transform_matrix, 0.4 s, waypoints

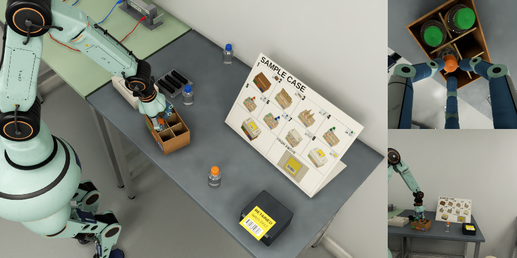R 367 -155 110, 20 -2 -98, 43 -90 11, 27, tips 0 -22 146, 18 10 145, -20 10 146. Base. Camera -41 -926 1217, 35 48 -80, 80 -60 -1
matrix: 0.882 0.426 0.202 0.367 0.439 -0.898 -0.019 -0.155 0.174 0.106 -0.979 0.110; gripper: 0.027; thumb: 0.000 -0.022 0.146; index: 0.018 0.010 0.145; middle: -0.020 0.010 0.146
base: 0.000 0.000 0.000

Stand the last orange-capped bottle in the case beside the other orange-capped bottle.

matrix: 0.942 0.096 0.322 0.380 0.148 -0.979 -0.142 -0.308 0.301 0.181 -0.936 0.130; gripper: 0.041; thumb: 0.000 -0.029 0.147; index: 0.024 0.014 0.146; middle: -0.025 0.014 0.146
